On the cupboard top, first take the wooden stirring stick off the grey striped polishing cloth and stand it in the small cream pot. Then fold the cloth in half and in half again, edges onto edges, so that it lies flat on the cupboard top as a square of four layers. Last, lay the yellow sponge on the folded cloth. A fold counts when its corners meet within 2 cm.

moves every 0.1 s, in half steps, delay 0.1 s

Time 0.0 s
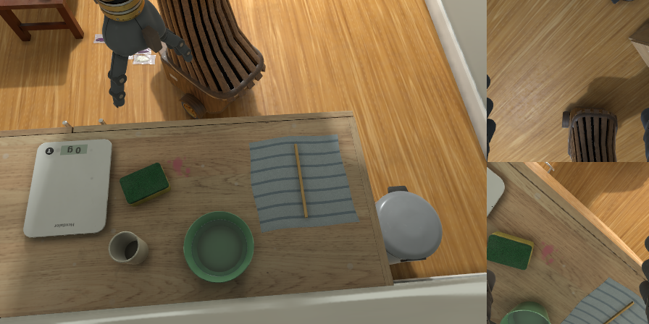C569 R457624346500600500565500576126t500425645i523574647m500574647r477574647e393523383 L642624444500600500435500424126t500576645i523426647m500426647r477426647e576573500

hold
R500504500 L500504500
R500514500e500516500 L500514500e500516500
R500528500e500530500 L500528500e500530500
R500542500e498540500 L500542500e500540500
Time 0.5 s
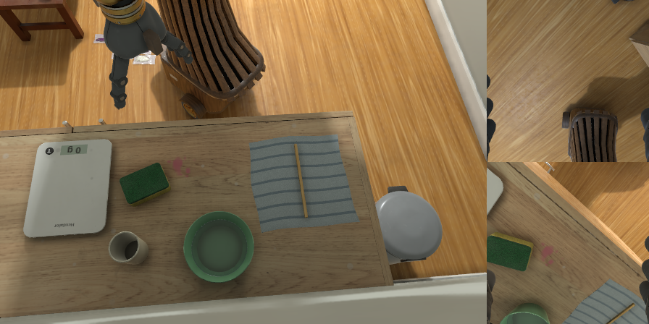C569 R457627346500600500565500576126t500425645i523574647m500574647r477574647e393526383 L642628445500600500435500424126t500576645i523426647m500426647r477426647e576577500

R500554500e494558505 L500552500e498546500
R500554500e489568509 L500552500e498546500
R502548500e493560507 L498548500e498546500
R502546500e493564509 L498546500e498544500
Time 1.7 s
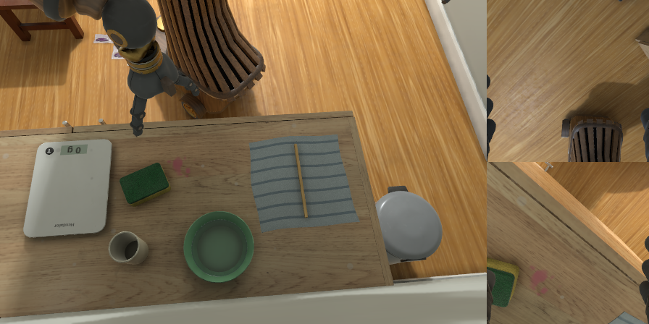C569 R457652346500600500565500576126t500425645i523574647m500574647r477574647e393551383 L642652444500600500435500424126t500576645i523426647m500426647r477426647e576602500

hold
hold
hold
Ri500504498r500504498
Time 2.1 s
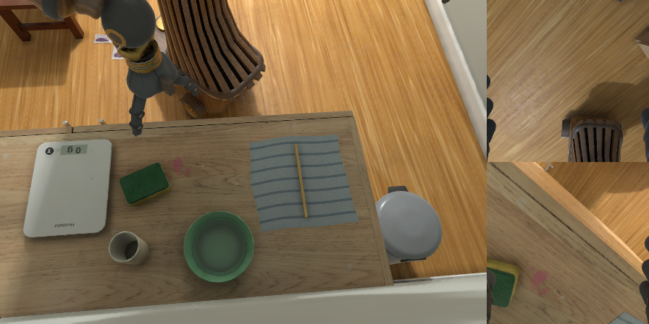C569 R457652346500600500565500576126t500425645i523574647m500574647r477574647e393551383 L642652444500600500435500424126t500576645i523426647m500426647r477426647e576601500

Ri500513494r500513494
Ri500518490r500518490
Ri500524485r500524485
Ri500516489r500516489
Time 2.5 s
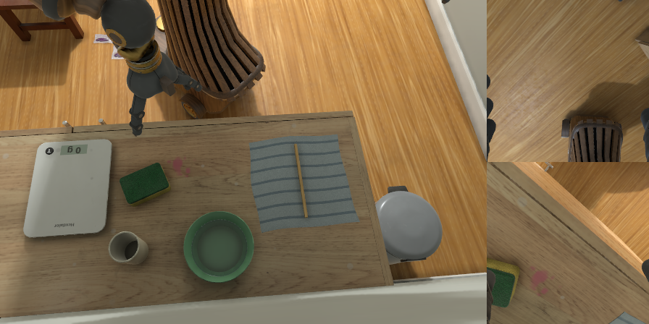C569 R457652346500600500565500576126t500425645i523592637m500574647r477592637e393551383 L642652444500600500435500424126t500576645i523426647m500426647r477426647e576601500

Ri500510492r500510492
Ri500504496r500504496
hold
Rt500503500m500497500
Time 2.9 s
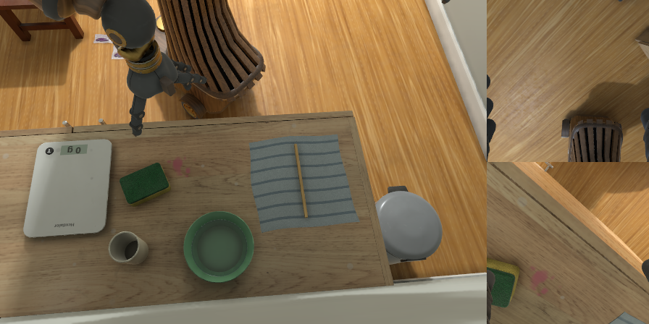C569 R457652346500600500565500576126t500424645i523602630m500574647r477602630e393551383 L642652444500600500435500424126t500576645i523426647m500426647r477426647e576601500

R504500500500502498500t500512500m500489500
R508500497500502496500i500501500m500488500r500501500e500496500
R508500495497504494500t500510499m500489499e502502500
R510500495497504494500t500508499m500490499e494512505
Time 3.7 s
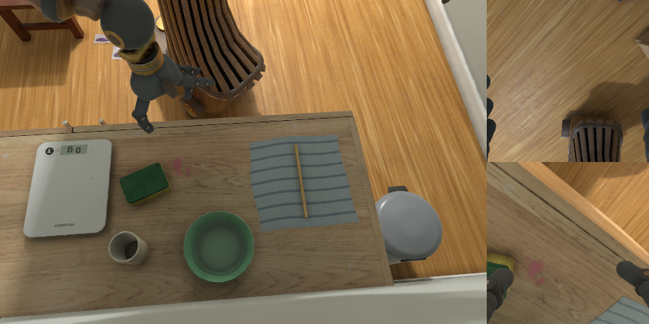C569 R462653344509600497569496572086t500443645i523603629m500547646r477603629e391555384 L642652444500600500435500424126t500576645i523426647m500426647r477426647e576602500

R529504487497512486500t500508500m500487487e484574526
R537504484496514484500t500509500m500488487e493588529
R548506481496516482500t500509497m500489491
R556506478494518482500t500510494m500490496
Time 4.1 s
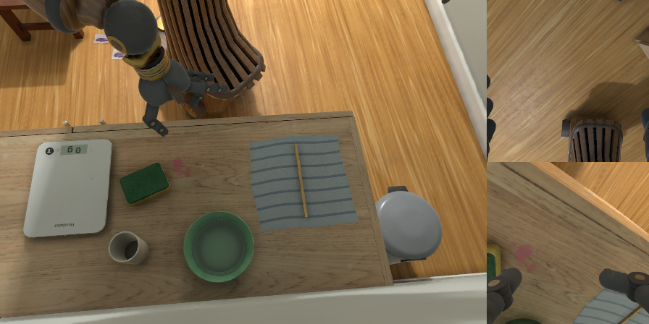C569 R470654340520598494576489565060t500452645i523603629m500530632r477603629e390575390 L642652444500600500435500424126t500576645i523426647m500426647r477426647e576602500

R558508478494518484500t500510490m500491498
R560506478497518486500t500511487m500494499
R560506478499518488500t500511489m500495500
R560506478499518492500t500509493m500496500
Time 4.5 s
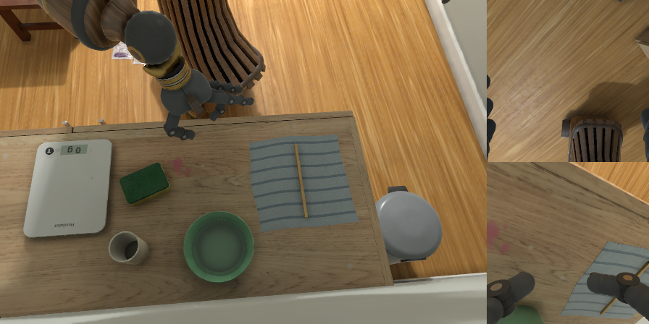C569 R484655335529595488582482554037t500467632i523603629m500522630r477603629e399595395 L642652444500600500435500424126t500576645i523426647m500426647r477426647e576602500

R558506478499518494500t500507497
R560506480500518496500t500506500
R560506482500518498500t500508501
R562504482502520500500t500504500m500497499
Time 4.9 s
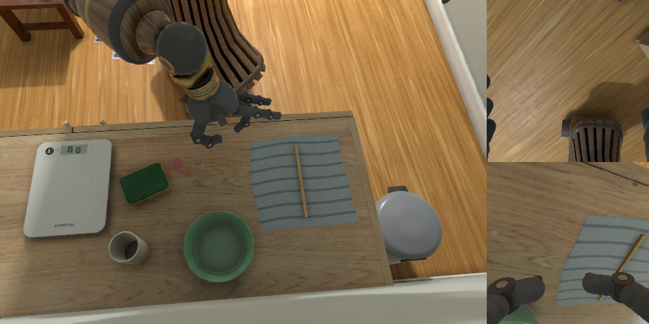C569 R497657330530594485588479542027t500474629i523603629m500519630r477603629e416609397 L642652444500600500435500424126t500576645i523426647m500426647r477426647e576602500

R562504482502520504500t500507497i500497502m500489495r500497502
R563504484503518506500t500501500i500499500m500499500r500499500
R563502486503518506500t500505498i500498502m500494497r500498502
R565500487503518508500t500501501i500502498m500506503r500502498
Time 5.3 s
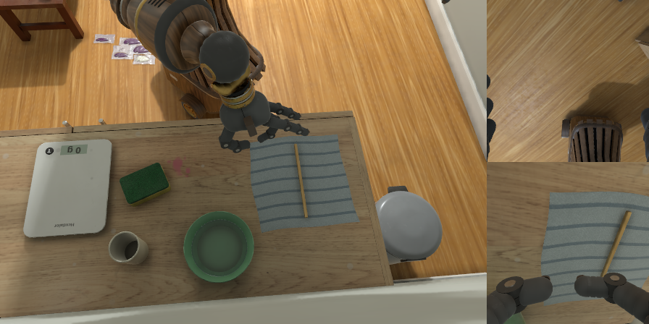C569 R511658326524596483594481528017t500479628i523601630m500514629r477601630e438616398 L642652444500600500435500424126t500576645i523426647m500426647r477426647e576602500

R565500491503518512500m500505502
R566498493503518514500
R562496494503516514500i500504497r500504497
R558498494502516516500i500504496r500504496
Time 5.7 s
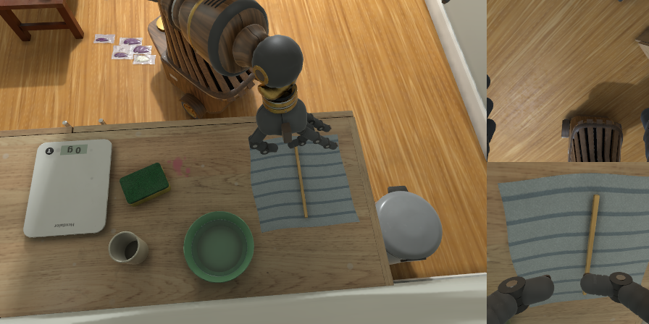C569 R525658325513598484598489515021t500480629i523599632m500518630r477599632e461614398 L642652444500600500435500424126t500576645i523426647m500426647r477426647e576602500

R548506497499512514500
R536516500497508512500i500501499r500501499
R520522500
R510524501498502502500
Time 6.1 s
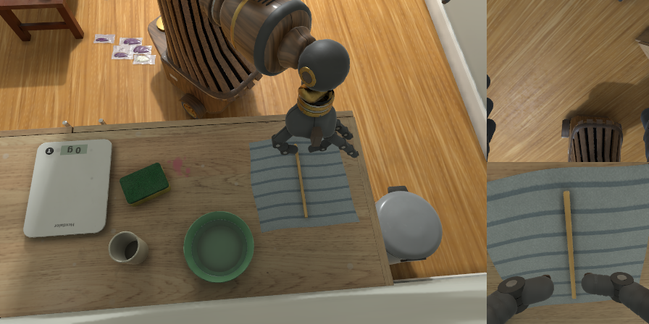C569 R533661324503598483600498509021t500480629i523603629m500518630r477603629e475611399 L642653444500600500435500424126t500576645i523426647m500426647r477426647e576602500

R502522502
R500516500500500500500
R498508500
hold
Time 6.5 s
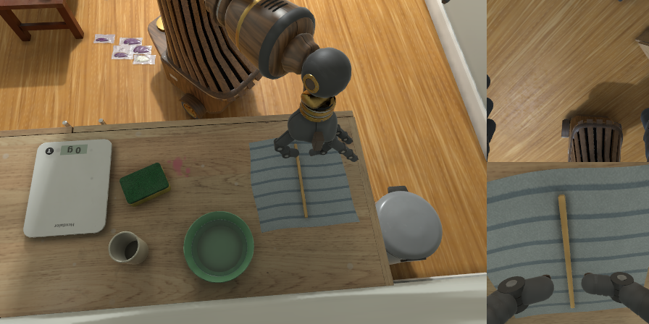C569 R533664324503598483600499508021t500480629i523603629m500518630r477603629e476611399 L642652444500600500435500424126t500576645i523426647m500426647r477426647e576602500

hold
hold
hold
R498514502
R499530506
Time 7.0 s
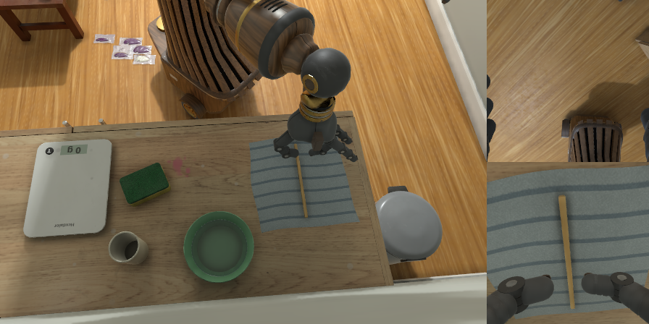C569 R533666324503598483600499508021t500480629i523603629m500518630r477603629e475611399 L642652444500600500435500424126t500576645i523426647m500426647r477426647e576602500

R501544508
R501552508
R501548506
R500538504500498500500
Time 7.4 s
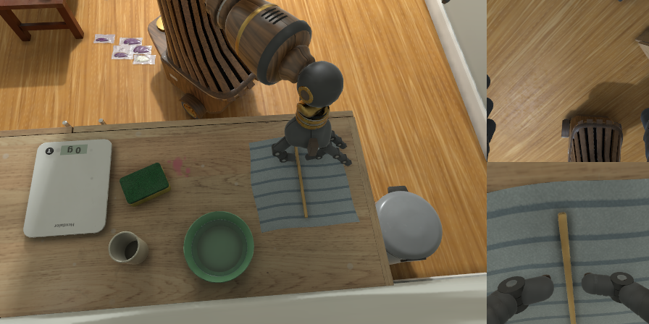C569 R533676326503599483600499508021t500480629i523603629m500518630r477603629e476612401 L642652444500600500435500424126t500576645i523426647m500426647r477426647e576602500

R500526502
R498518502
R498508500
hold
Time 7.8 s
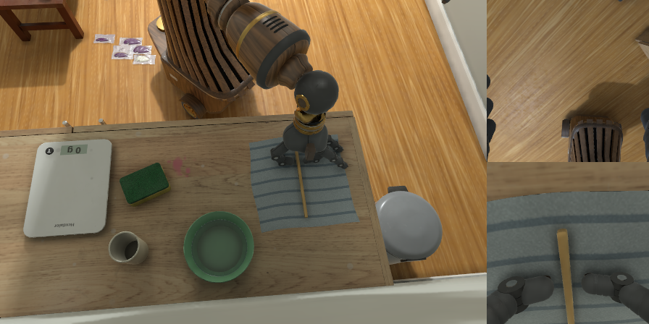C569 R533680326503598483600499509021t500480629i523603628m500518630r477603629e477612401 L642652444500600500435500424126t500576645i523426647m500426647r477426647e576602500

hold
R500506500
R500508500
Rt500500501i500498502
R498508502
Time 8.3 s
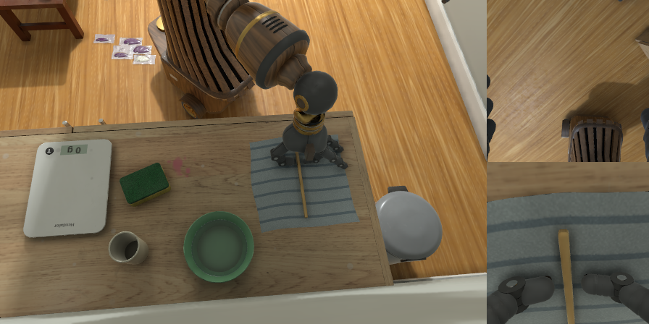C569 R533680326503598483600498509020t500480628i523604628m500518630r477603629e477612401 L642652445500600500435500424126t500576645i523426647m500426647r477426647e576602500

hold
hold
R500506502t500504501i500499501m500496500
R500504502
Rm500496501
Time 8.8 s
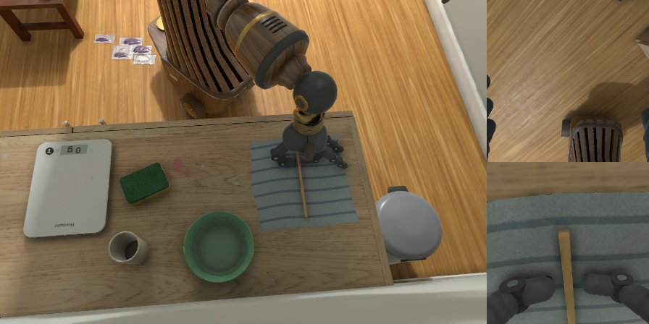C569 R533680326503598483600498509017t500482628i523604628m500517630r477603629e477612401 L642652445500600500435500424126t500576645i523426647m500426647r477426647e576602500

Rt500503501m500496501
Rm500495501
R498504500t500503500m500495500
R498504500t500503500m500495500
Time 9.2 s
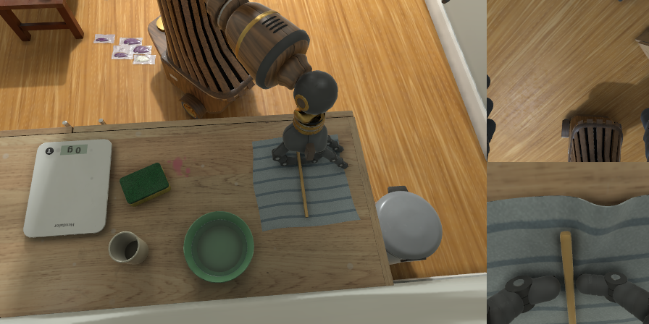C569 R533680326503598483600498509010t500485629i523603629m500513631r477603629e477612401 L642652445500600500435500424126t500576645i523426647m500426647r477426647e576602500

Rt500503500m500495500
Rt500504500m500495500
Rt500501500m500497500
Rt500501499i500499501m500496498r500499501
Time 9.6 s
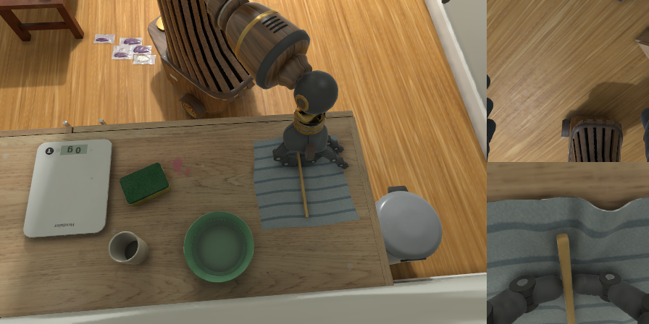C569 R533680326503598483600498509004t500488629i523603629m500510631r477603629e477612401 L642652445500600500435500424126t500576645i523426647m500426647r477426647e576602500

Rt500503498i500495504m500494496r500494505
R498502500i500493506m500494497
R498494500r500494505
R498482500r500494505
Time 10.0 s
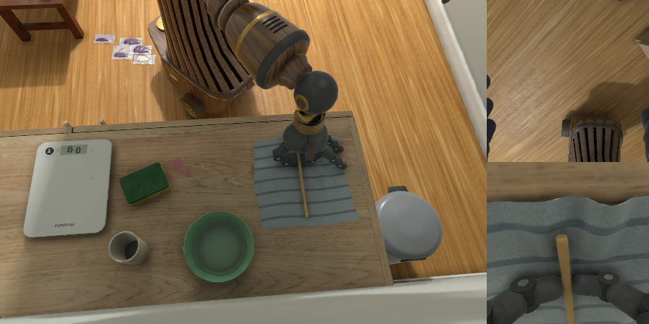C569 R533680326503599483600498509003t500488628i523602630m500509630r477598633e477612401 L642652444500600500435500424126t500576645i523426647m500426647r477426647e576602500

R498468500i500494505r500494505
R500456500i500494505r500493505
R500458500i500494505r500497502
R500466500
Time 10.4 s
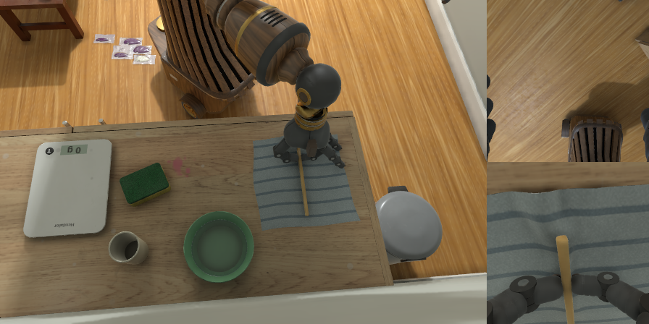C569 R533673326503598483600499509003t500488629i523594636m500509630r477591639e475612401 L642652444500600500435500424126t500576645i523426647m500426647r477426647e576602500

R500480500i500498501r500499501
hold
hold
Ri500503498r500501499
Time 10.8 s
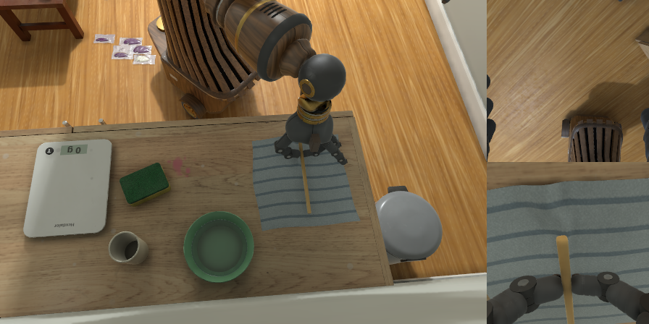C569 R533670326503599483600499509003t500488629i523587641m500509630r477590639e475612401 L642652444500600500435500424126t500576645i523426647m500426647r477426647e576602500

R498498500498500500500
R487496491492494501500
R474492479486484503500
R454486464477474508500
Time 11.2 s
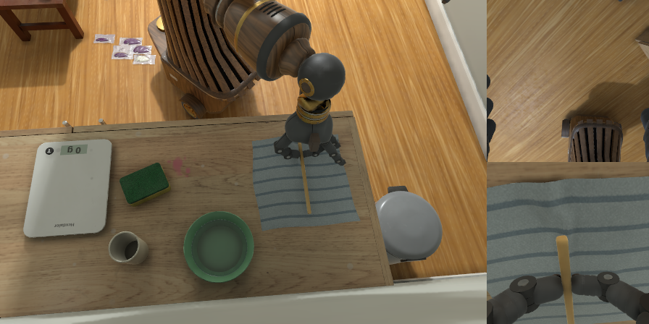C569 R531669324503598479599500513003t500488629i523589640m500509630r477588641e472614401 L642653444500600500435500424126t500576645i523426647m500426647r477426647e576602500

R439478454467468511500
R429474449461462516500
R424468445460460520500
R422464447460460526500
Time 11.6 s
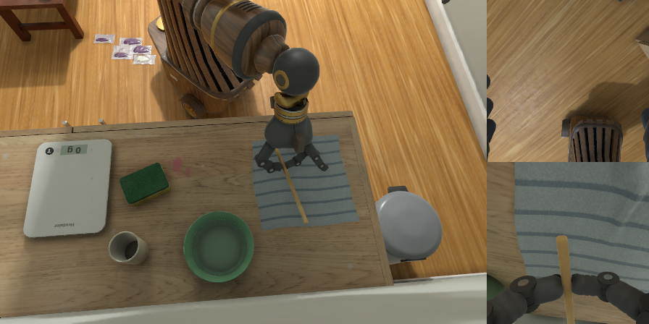C569 R518664313502590456592516536003t500488629i523589640m500509630r477587641e458619403 L642652444500600500435500424126t500576645i523426647m500426647r477426647e576602500

R423462449461460530500
R425462453461460534500
R428462459463462536500
R428460463466464538500
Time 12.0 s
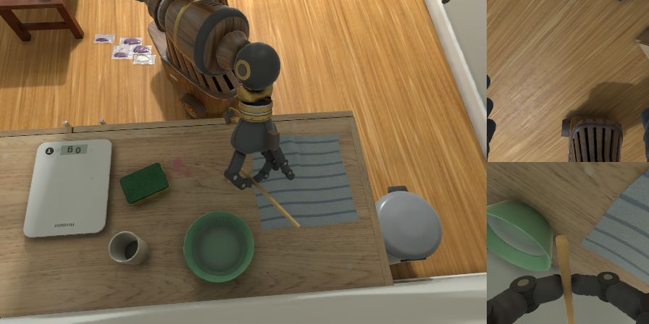C569 R501656302499574432571548552003t500488629i523589640m500509630r477587641e440621404 L642652444500600500435500424126t500576645i523426647m500426647r477426647e576602500

R430460465468466541500
R433462469470468545500
R437464472472468545500
R439466474475468547500
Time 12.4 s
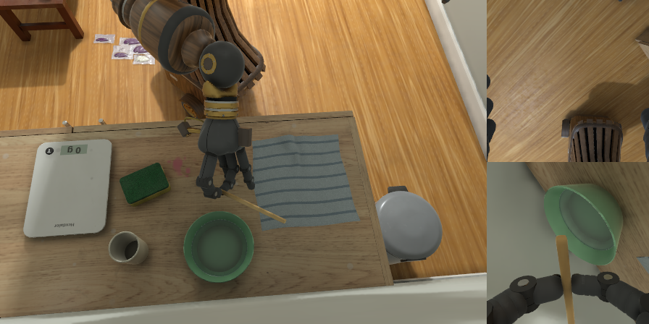C569 R486647294499556417536578551003t500488629i523589640m500509630r477587641e424617403 L642652444500600500435500424126t500576645i523426647m500426647r477426647e576602500

R439466476475470551500
R441468478477472551500
R444470479479472552500
R446472481479472554500
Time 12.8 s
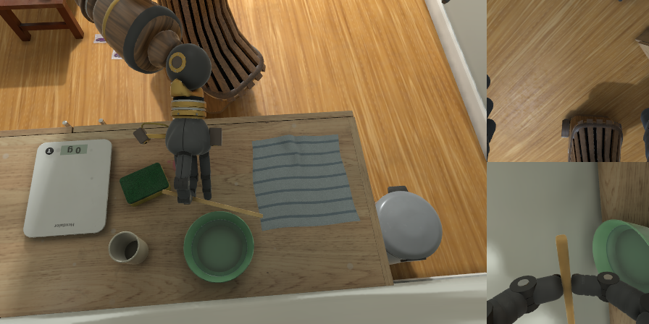C569 R473639289501540408493592540003t500488629i523589640m500509630r477587641e409610402 L642652444500600500435500424126t500576645i523426647m500426647r477426647e576602500

R448472483481474554500
R452474483483476554500
R454474482483478556500
R454476482485478556500
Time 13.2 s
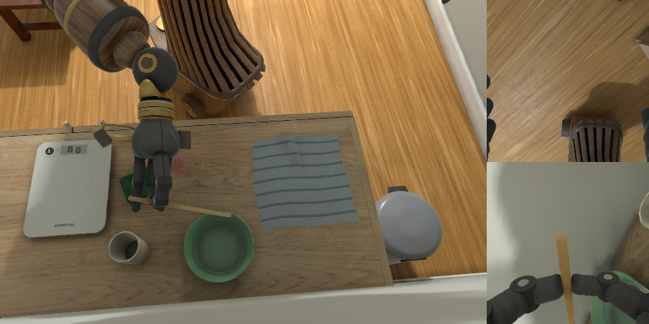C569 R462633285505528404449583522003t500488629i523589640m500509630r477587641e398600399 L642652444500600500435500424126t500576645i523426647m500426647r477426647e576602500

R454476482485478556500
R456476482486480558500
R460476480488482558500
R464476480488482558500
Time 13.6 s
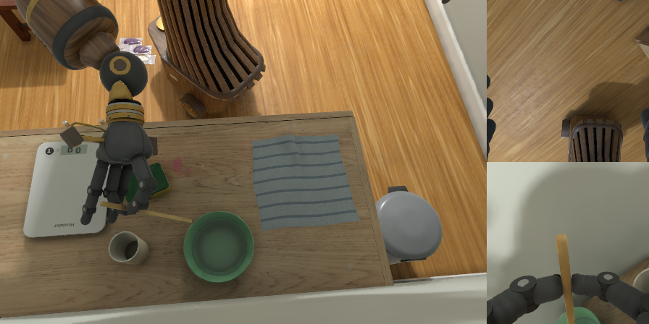C569 R453628281510521403416554503003t500488629i523589640m500509630r477587641e390586396 L642652444500600500435500424126t500576645i523426647m500426647r477426647e576602500

R466474479488482558500
R470476481489484553500
R476478484491486547500
R483484488493490535500
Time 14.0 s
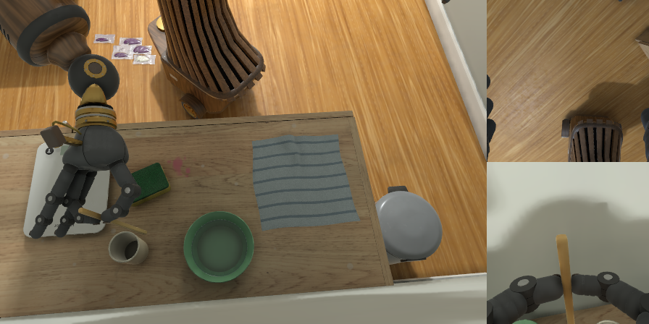C569 R446623276515518403402515488003t500488629i523589640m500509630r477587641e387574392 L642652444500600500435500424126t500576645i523426647m500426647r477426647e576602500

R489488491496494522500
R494494497497496510500
hold
hold
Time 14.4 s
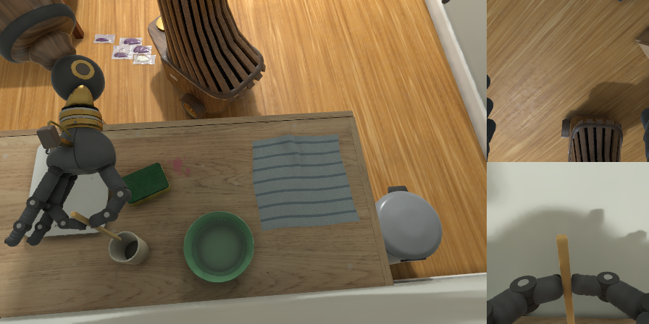C569 R444621275517517403402500483003t500488629i523589640m500509630r477587641e387570391 L642652444500600500435500424126t500576645i523426647m500426647r477426647e576602500

R500498500
hold
hold
R497514494
R497532490
